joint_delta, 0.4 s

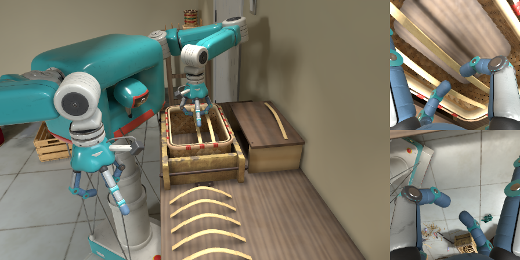R joints 83 96 -69 117 -72 91 -34, 378 -401 228, -1 0 -100, -28 -96 0, 21, tips 0 -17 111, 94 0 111, 0 17 111, -94 0 111. L joints 95 48 -76 128 -82 83 -45, 316 105 163, 0 -1 -100, -82 -57 0, 21, tips 0 17 111, 96 0 109, 0 -17 111, -96 0 109. Torso joints 393. Base. Camera 786 -699 628, -45 75 -49, 87 50 -3

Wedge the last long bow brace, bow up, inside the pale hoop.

R500500500500500500500501t500499501i503500497m500500501r497500497 L494609562469553535242501t500500500i501500499m500499500r499500500 B500500500
